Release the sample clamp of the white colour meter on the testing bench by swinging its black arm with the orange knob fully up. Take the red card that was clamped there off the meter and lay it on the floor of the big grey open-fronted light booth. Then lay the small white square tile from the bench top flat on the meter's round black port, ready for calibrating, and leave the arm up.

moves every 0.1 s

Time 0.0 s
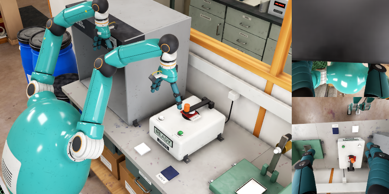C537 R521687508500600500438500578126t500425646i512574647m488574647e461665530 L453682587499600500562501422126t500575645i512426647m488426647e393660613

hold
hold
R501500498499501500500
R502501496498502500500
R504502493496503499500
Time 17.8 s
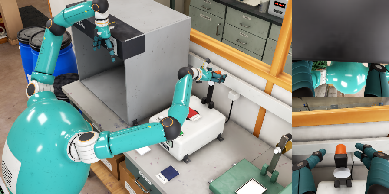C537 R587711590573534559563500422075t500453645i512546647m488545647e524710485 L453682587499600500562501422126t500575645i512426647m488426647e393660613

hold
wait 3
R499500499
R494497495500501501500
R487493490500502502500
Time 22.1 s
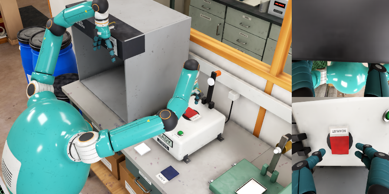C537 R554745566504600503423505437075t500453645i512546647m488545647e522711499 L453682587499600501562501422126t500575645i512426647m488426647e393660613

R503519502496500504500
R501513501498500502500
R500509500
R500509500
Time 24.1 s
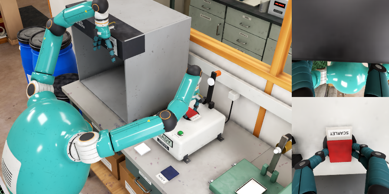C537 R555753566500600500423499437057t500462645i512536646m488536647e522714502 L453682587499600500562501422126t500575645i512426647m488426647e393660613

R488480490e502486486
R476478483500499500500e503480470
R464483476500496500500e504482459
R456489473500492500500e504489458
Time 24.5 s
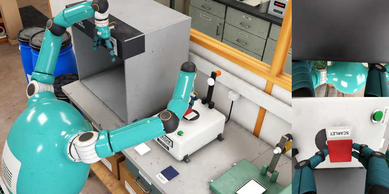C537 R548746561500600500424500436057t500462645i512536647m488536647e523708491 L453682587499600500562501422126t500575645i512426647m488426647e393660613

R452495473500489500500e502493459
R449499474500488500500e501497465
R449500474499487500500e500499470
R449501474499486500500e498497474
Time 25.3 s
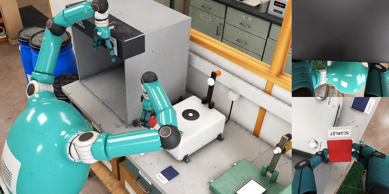C537 R504746538505600500453502412057t500462645i512536647m488536647e522704468 L453682587499600500562501422126t500575645i512426647m488426647e393660613

R449521501500486500500
R453527511499487500500
R457531518499488500500
R461533523500488500500e501510547
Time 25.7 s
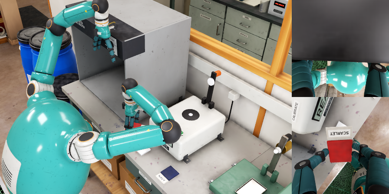C537 R483756541506600500471502404057t500462645i512536647m488536647e524707480 L453682587499600500562501422126t500575645i512426647m488426647e393660613

R463533526500489500500
R463531527500489500500
R462527531500489499500
R462521535501488499500
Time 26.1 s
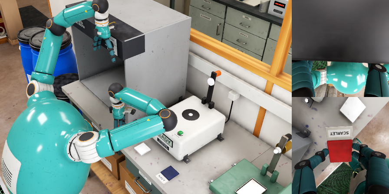C537 R467770552507600501488501401057t500462645i512536647m488536647e521712503 L453682587499600501562501422126t500575645i512426647m488426647e393660613

R463514539501488499500
R464508540501488499500e473502551
R464503543501488499500e469499548
R465501543501488499500e467500543
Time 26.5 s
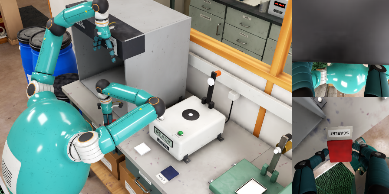C537 R451774570508600502506502400057t500462645i512536647m488536647e509714526 L453682587499600501562501422126t500575645i512426647m488426647e393660613

R466500544501488500500e465500539
R466501544501488500500
R466501544501488499500
R467500545501488499500
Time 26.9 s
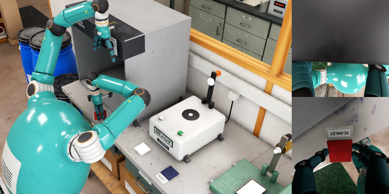C537 R436774588509600504524501403057t500462645i512536647m488536647e493715543 L453682587499600501562501422126t500575645i512426647m488426647e393660613

R472501547501487499500
R480501549501486499500
R494501550501487499500
R508502549501488499500
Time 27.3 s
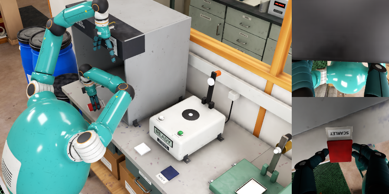C537 R427775609510599505542500409057t500462645i512536647m488536647e475716553 L453682587499600501562501422126t500575645i512426647m488426647e393660613

R523502544501489499500
R532501539501490500500
R538501535502491500500
R540502532502492499500
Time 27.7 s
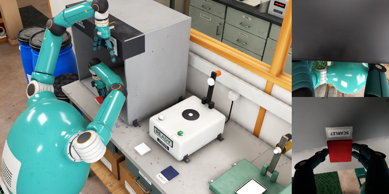C537 R439776626510599506555500416057t500462645i512536647m488536647e467719556 L453682587499600501562501422126t500575645i512426647m488426647e393660613

R537503529501493499500
R533504525501494499500
R523507517501496499500
R514510510501498499500
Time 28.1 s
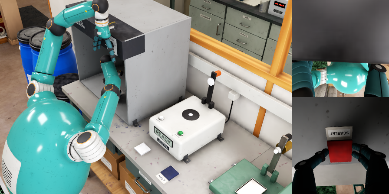C537 R451777636510599508562500421057t500462645i512536647m488536647e458722558 L453682587499600501562501422126t500575645i512426647m488426647e393660613

R507513505
R503513502
R501508501
hold
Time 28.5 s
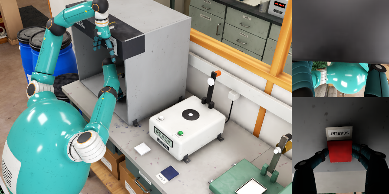C537 R454783638510599508562500422057t500462645i512536647m488536647e455725558 L453682587499600500562501422126t500575645i512426647m488426647e393660613

hold
Rt500511499i500491499m500491499
Rt500504500i500496500m500496500
Rt500499500i500501500m500501500
Rt500498500i500502500m500502500
Rt500497500i500503500m500503500
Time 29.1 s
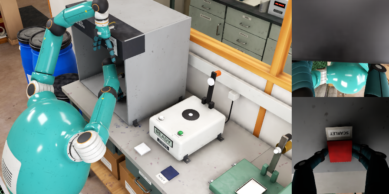C537 R454783638511599508562500422061t500460645i512538647m488538647e455725558 L453682587499600500562501422126t500575645i512426647m488426647e393660613

Rt500497500i500504500m500504500
Rt500493500i500508500m500508500
hold
hold
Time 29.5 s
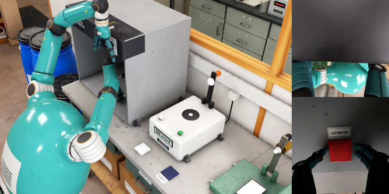C537 R454783638510599508562500422074t500453645i512545647m488545647e455725558 L453682587499600500562501422126t500575645i512426647m488426647e393660613

hold
hold
Rm500501500
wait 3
R498494499
R496487497
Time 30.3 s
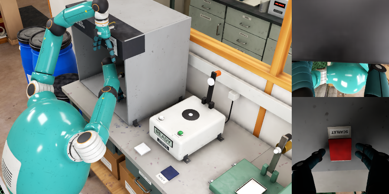C537 R453781638511599508562500422076t500453645i512546647m488546647e456725558 L453682587499600500562501422126t500575645i512426647m488426647e393660613

R489484492
R480486485500502501500
R471489477499504501500
R463494470499505501500
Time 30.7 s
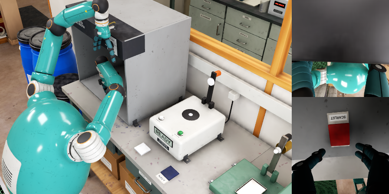C537 R443776630510599508559500420076t500453645i512546647m488546647e465719556 L453682587499600500562501422126t500575645i512426647m488426647e393660613

R459496466499506501500
R460497463499507501500
R466498458499509501500
R478498453499511501500
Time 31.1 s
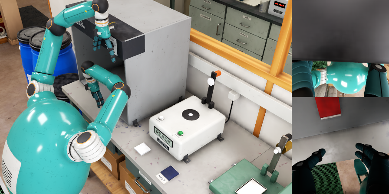C537 R429775615510599507551501414076t500453645i512546647m488546647e472716554 L453682587499600500562501422126t500575645i512426647m488426647e393660613

R494498449499514502500
R510499449499515502500
R522500451499516502500
R530500454499516502500
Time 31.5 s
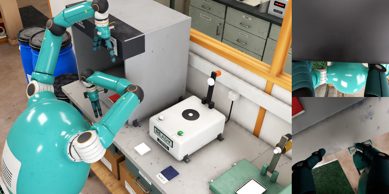C537 R434774591509599505529502404076t500453645i512546647m488546647e487714546 L453682587499600500562501422126t500575645i512426647m488426647e393660613

R534500457499516502500
R535500457498515502500
R534500457498515502500
R534500457499515501500
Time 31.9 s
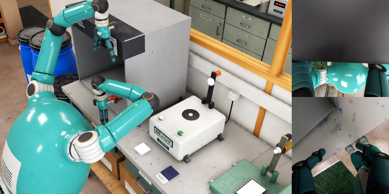C537 R447774575508600503510502401076t500453645i512546647m488546647e505714532 L453682587499600500562501422126t500575645i512426647m488426647e393660613

R535500458499516501500
R536500459499517502500
R536500462499518502500
R535499467499519502500
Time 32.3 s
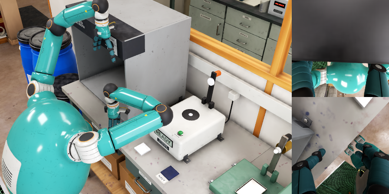C537 R464774556505600502482502402076t500453645i512546647m488546647e518714511 L453682587499600500562501422126t500575645i512426647m488426647e393660613

R534499471499519501500
R532500474499519501500
R531500477499519502500
R530500480499519502500
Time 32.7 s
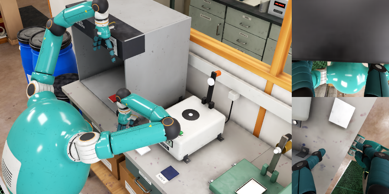C537 R476773547503600500458501409076t500453645i512546647m488546647e525715491 L453682587499600500562501422126t500575645i512426647m488426647e393660613

R530500482499519501500
R529500483499518501500
R528500484499518502500
R528500485500518501500
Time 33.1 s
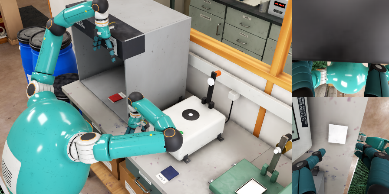C537 R490773539499600499432499427076t500453645i512546647m488546647e525715475 L453682587499600500562501422126t500575645i512426647m488426647e393660613

R523500487500515501500
R516499491500511501500
R509499495500506500500
R504500498
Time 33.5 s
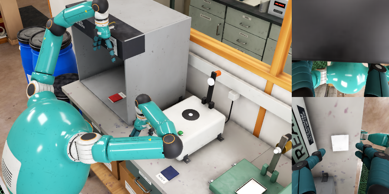C537 R496773535498600499422498437076t500453645i512546647m488546647e525714466 L453682587499600500562501422126t500575645i512426647m488426647e393660613

hold
hold
R501508499t500502500i500498500m500498500
R501517499500501500500t500507500i500495500m500495500
